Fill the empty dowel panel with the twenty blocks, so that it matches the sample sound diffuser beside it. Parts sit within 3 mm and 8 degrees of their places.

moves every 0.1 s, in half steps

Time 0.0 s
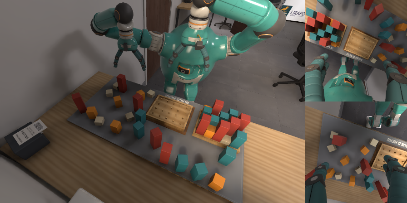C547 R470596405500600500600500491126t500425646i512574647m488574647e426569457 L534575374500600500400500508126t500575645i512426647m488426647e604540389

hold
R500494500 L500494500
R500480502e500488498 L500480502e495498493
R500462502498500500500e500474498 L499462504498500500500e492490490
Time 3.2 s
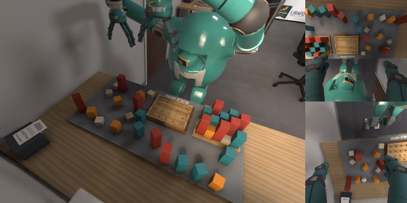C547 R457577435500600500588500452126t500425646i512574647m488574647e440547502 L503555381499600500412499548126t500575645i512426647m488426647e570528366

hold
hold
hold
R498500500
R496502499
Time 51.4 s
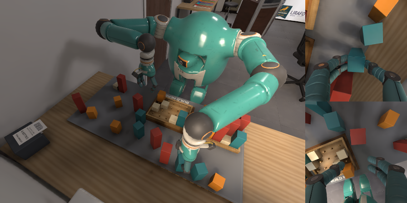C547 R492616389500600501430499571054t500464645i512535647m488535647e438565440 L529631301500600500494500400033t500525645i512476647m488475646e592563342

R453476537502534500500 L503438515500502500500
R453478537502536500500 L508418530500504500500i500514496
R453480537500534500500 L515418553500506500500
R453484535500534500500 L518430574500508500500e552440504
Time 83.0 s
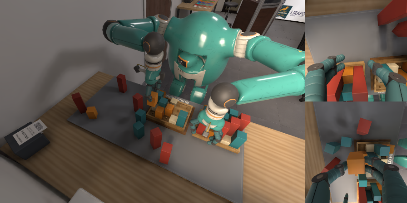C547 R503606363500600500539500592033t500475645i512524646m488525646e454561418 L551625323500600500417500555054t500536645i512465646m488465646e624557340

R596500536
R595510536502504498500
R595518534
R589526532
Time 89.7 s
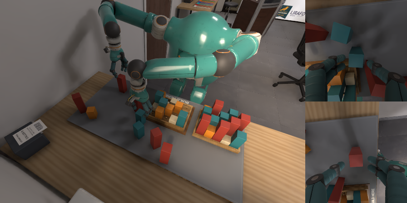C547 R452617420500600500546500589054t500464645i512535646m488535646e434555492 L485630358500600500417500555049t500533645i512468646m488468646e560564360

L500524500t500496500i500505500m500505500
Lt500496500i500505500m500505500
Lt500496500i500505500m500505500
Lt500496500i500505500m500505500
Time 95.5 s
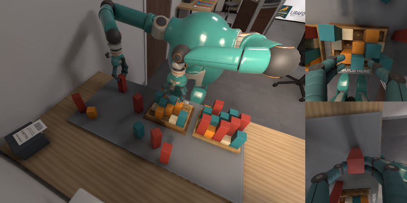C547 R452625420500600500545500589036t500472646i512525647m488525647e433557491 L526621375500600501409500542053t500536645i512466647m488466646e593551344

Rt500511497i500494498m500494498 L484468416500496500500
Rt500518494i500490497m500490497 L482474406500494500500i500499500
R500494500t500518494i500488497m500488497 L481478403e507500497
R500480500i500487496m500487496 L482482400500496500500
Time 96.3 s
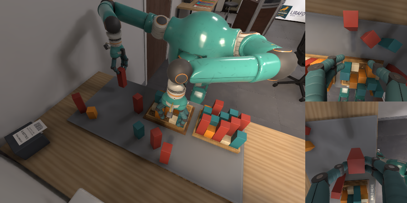C547 R455609417500600500546500589033t500475645i512525646m488525646e434555490 L518613332501600501407500536054t500536645i512465647m488465646e593553343

R543418454500498500500 L482496400498494502500
R554430442 L483500404498496502500
R562442436 L484506414498496502500
R567454431 L487512440
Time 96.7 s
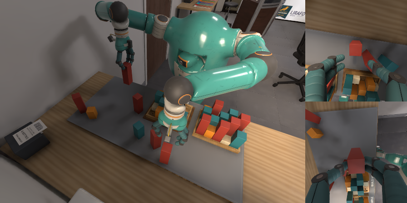C547 R467594404500600500545500589033t500475645i512525646m488525646e432555471 L514613313500600501405500533054t500536645i512465647m488465646e583557346

R571462430e517494387 L492518463
R574472426500498498500e526488391 L496518483
R574478424e535480399 L499516494
R574486424e543472407 L500510498
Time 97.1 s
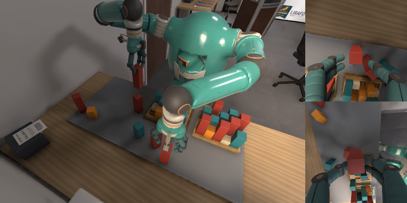C547 R483589388500600501544499590033t500475645i512525646m488525646e438552447 L514617310500600500405500533054t500536645i512465647m488465646e579560347

R574496424e546482412 L500510500
R572504426498498500500e550494413
R567512431e550502421
R551522448e537508445
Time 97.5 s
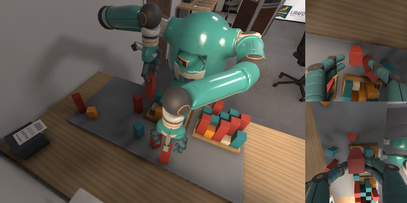C547 R499590373500600501543499590033t500475645i512525646m488525646e449550428 L513618310500600500405500533054t500536645i512465647m488465646e579561347

R529530470
R513526489
R503520497
R500514500
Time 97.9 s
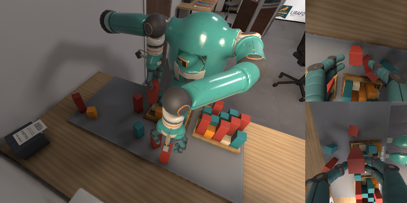C547 R501596370500600500543500590033t500475645i512525646m488525646e451552424 L513618310500600500405500533054t500536645i512465647m488465646e579561347

R500508500
hold
hold
hold
R500506502
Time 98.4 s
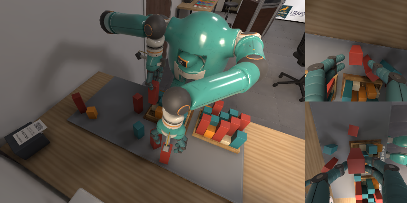C547 R501596370500600500543500590033t500475645i512525646m488525646e451553424 L513618310500600500405500533054t500536645i512465647m488465646e579561347

R500512502502498500500
R500516500
R500518500
R500530500
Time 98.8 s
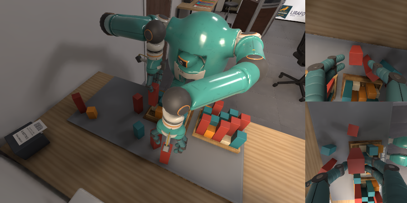C547 R501600370500600501542499591033t500475645i512525646m488525646e451555424 L513618310500600500405500533054t500536645i512465647m488465646e579561347

R500544500
R500550500
R500550502
R502552502
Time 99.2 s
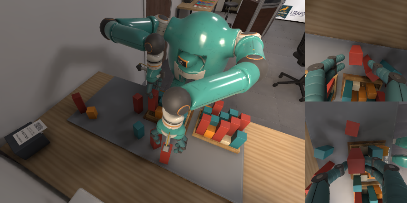C547 R501611370500600501542499591033t500475645i512525646m488525646e449560424 L513618310500600500405500533054t500536645i512465647m488465646e579561347

R502550500
R500536500
R500522500
R500516500
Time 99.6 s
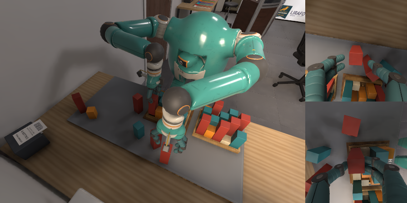C547 R501619370500600501542499591033t500475645i512525646m488525646e449564424 L513618310500600500405500533054t500536645i512465647m488465646e579561347

R500516500
R500514500
R500510500
R500506500
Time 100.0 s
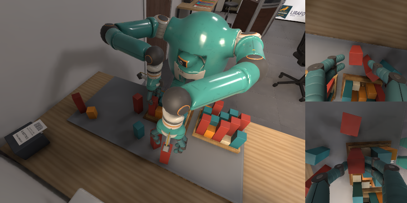C547 R501621370500600501542499591033t500475645i512525646m488525646e449566424 L513618310500600500405500533054t500536645i512465647m488465646e579561347

hold
hold
Rt500508498i500493499m500493499 L502522500t500495500i500505500m500505500
Rt500501500i500500501m500500501 L502540500
Rt500499500i500501500m500501500 L502540498t500495500i500505500m500505500
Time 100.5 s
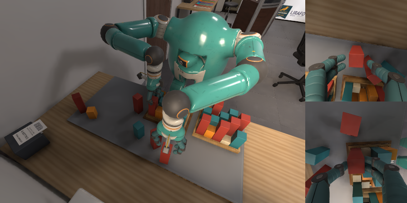C547 R501621370500600501542499591034t500474645i512525647m488525647e449566424 L514622310500600500405500532048t500533645i512468647m488468646e579563346

R500498500t500497500i500502500m500502500 L500524500t500495500i500505500m500505500
R500484500t500497499i500504499m500504499 L500512500t500495500i500505500m500505500
R498468500t500492500i500508500m500508500 Lt500495500i500505500m500505500
R484456500500498500500t500492500i500508500m500508500 L500500500t500495500i500505500m500505500
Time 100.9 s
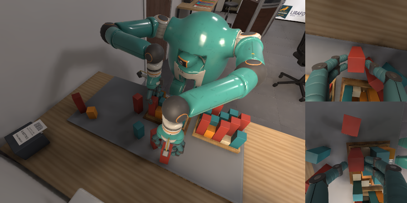C547 R501618370500600501542499591043t500470645i512530646m488530646e449564424 L514626310500600500405500532037t500528645i512473647m488474646e580565346

R466454498500494500500 Lt500500501i500505500m500505500
R437464498500488500500 Lt500497499i500503499m500502499
R413478497500482500500 Lt500489497i500507498m500506498
R398494496500480500500e471492545 Lt500482494i500511497m500510497
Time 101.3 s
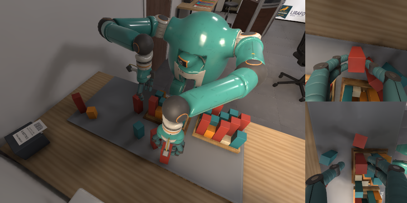C547 R488610370500600501535499594054t500464645i512535647m488535646e445561430 L514626310500600500405500533034t500527646i512475647m488475646e580565346

R398506496500480500500e474500541 L500494500t500482494i500512496m500512497
R398512496498480502500e477506538 L502480500t500482494i500514496m500514496
R398516496498480502500 L503462505
R398520496500480502500 L516442522
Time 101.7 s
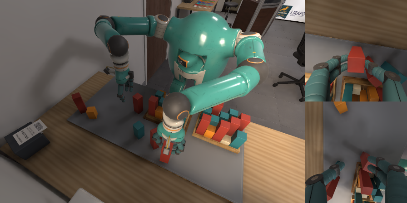C547 R466612369500600500520500598054t500464645i512535647m488535646e439562439 L514621310500600500405500533033t500525645i512476647m488476646e580562346

R400524496500480502500 L532428540500502498500
R400526496500480502500 L543424555500504498500e568442489
R402528497498480500500 L549432566502504500500e572444490
R402532497498482500500 L546442576502504500500
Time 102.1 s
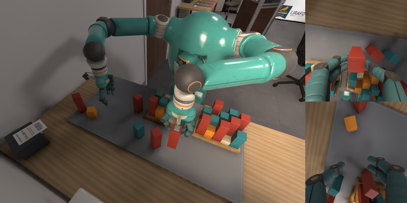C547 R444618368501600500505500600054t500464645i512535646m488535646e437565443 L522606321500600499406500535033t500525645i512476647m488476646e594551344

R402534497500482502500 L543448581502504498500
R407536495500482502500 L538454588502506498500
R416538498500482502500 L530458593500506500500
R441536499500486502500 L521464599500506500500
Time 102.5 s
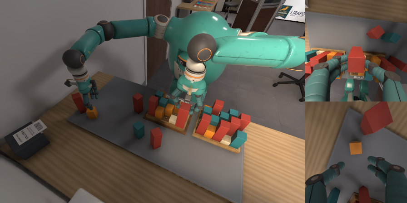C547 R424626368501600500492500600054t500464645i512535647m488535646e437569441 L531596340500600499408500538033t500525645i512476647m488476646e606543344

R466530498 L512468601502506498500
R484526498 L502478601e493472513
R494518499500498502500 L497490594502504498500e485474513
R500512500 L496506571
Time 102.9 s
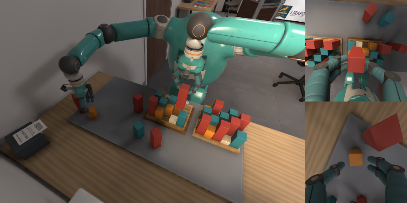C547 R419632368500600500489500599054t500464645i512535646m488535646e438572440 L532591362501600500409501542033t500525645i512476647m488476646e605538346

R500506500 L497518542500502500500
R500506500 L498524518
L499518504
L500512500502500500500
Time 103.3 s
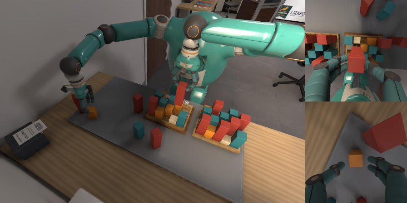C547 R419633367500600500489500599054t500464645i512535646m488535646e438573440 L532595367501600499409501542033t500525645i512476647m488476646e604538346

L500508500
hold
hold
L500500500
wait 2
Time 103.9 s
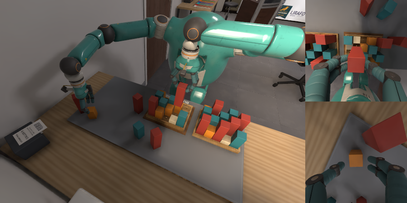C547 R419633367500600500489500599054t500464645i512535647m488535646e438573440 L532597367500600500409500543033t500525645i512476647m488476646e604539346

L500506500500502500500
L500514498498502500500
L500516498
L500518500
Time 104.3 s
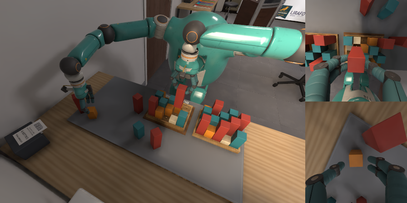C547 R419633367500600500489500599054t500464645i512535646m488535646e438573440 L532599367501600499410501543033t500525645i512476647m488476646e604540345

L500530500
L500544500
L502552500
L502552500
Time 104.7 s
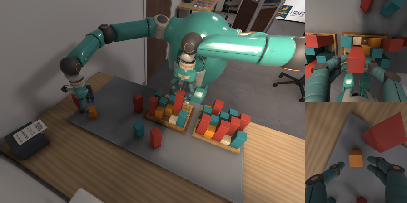C547 R419633367500600500489500599054t500464645i512535646m488535646e438573440 L532609367501600499410501543033t500525645i512476647m488476646e603544344

L500552500
L500548500e495518495
L500536500e497510497
L500522500
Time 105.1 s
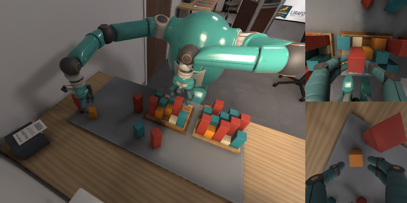C547 R419632367500600500489500599054t500464645i512535647m488535646e438572440 L532618367501600499410501543033t500525645i512476647m488476646e602548343

L500518502
L500516500
L500512500
L500510500
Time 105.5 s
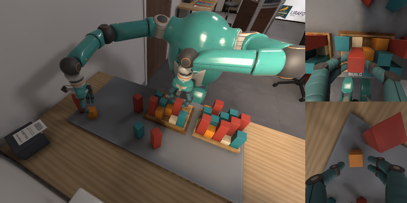C547 R419633367500600500489500599054t500464645i512535646m488535646e438572440 L532621367500600499410501543033t500525645i512476647m488476646e602550342

hold
hold
hold
R500520500500502500500t500504500i500495500m500495500 Lt500491497i500507498m500507498
R500538500498504500500 Lt500500501i500501500m500501500
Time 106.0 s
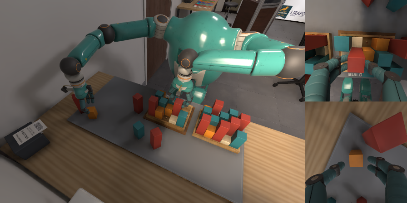C547 R419634367500600500489500599053t500465645i512534647m488534646e438573440 L532622367500600499410501543033t500525645i512475647m488476646e601551342

R500538500t500504500i500495500m500495500 Lt500501500i500498500m500499500
R500524500t500504500i500495500m500495500 L500496500t500502500i500497500m500497500
R500512498t500504500i500495500m500495500 L500482500t500503499i500496500m500496500
Rt500504500i500495500m500495500 L501468496t500508500i500492500m500492500
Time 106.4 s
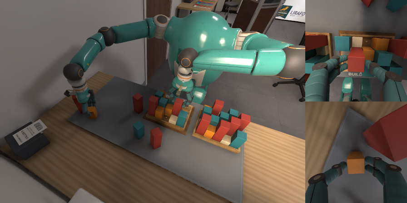C547 R419640367500600499491501600041t500470645i512528647m488528647e438576440 L532620367501600499410501543039t500529645i512472647m488473646e602550342

Rt500504500i500495500m500495500 L506458481500504500500t500508500i500492500m500492500
Rt500504500i500495500m500495500 L512458458500508500500
Rt500499500i500495500m500499500 L520470429502512500500
Rt500505499i500496499m500496499 L527486408500518500500
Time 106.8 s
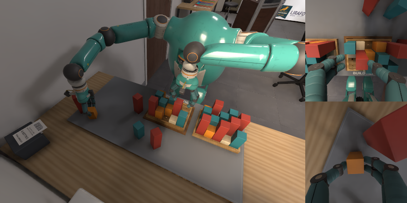C547 R419640367500600499490501600036t500472645i512524647m488524647e438576440 L534612358500600500412500548054t500536645i512465647m488465646e608548342

Rt500513496i500492497m500491497 L531498398500520500500
R500494500t500519494i500488496m500488496 L531506396500520500500
R500482500 L530514396500518500500e530516496
R506464501i500487496m500487496 L530518396500518500500e521516497
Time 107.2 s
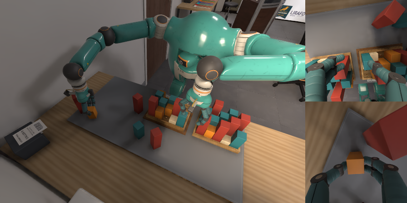C547 R419638367500600499490501600033t500474645i512523646m488524646e438575440 L541613336500600500420500560054t500536645i512465647m488465646e616551341

R522442503500502498500 L529522398500520500500e513520495
R538424504500506498500 L531526400498520500500e507520495
R558424505502508500500 L529532406498518500500
R574430506502508500500 L526534413500516500500
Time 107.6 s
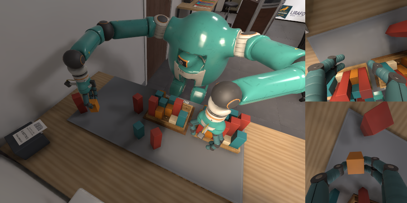C547 R427624368500600499494501600033t500474645i512523646m488523646e437568443 L547619314500600500429500571054t500536645i512465647m488465646e618556340

R584442509500510498500 L518534438500512500500
R588446510500512498500 L510526463
R592454510500510500500 L503514486498504502500
R596458509500510500500
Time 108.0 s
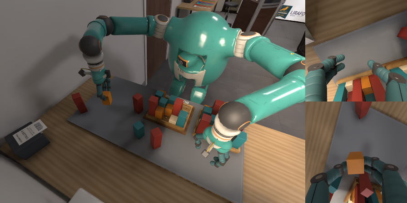C547 R446612370499600499501501600033t500474645i512523646m488523646e437563444 L550624304500600500434500575054t500536645i512465647m488465646e617560339

R596462509500512498500e509474488
R598466510502512498500
R598470510502512498500
R600474510500512498500
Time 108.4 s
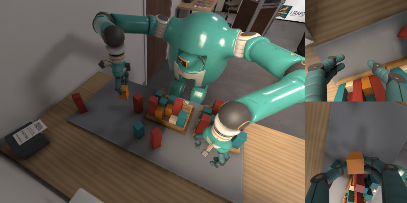C547 R468604372499600500510500599033t500474645i512523646m488523646e439558440 L550624304500600500434500575054t500536645i512465647m488465646e617560339

R600478510500512498500
R602480511500512498500
R603482509500512498500
R601486508502512498500
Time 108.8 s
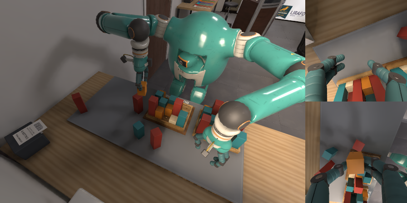C547 R490600374500600500519500598033t500474645i512523646m488523646e444556432 L550624304500600500434500575054t500536645i512465647m488465646e617560339

R600488510502512498500
R602492511500514500500
R604496511500514500500
R602502511500512498500e552482450
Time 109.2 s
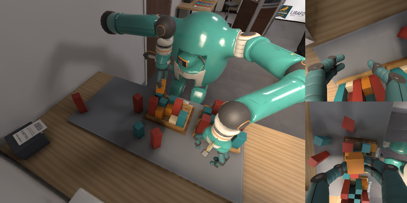C547 R512598377500600500529500596033t500474645i512523646m488523646e454553421 L550624304500600500434500575054t500536645i512465647m488465646e617560339

R602508511500512498500
R602512511500512500500
R600522510500512500500
R594534509500512498500
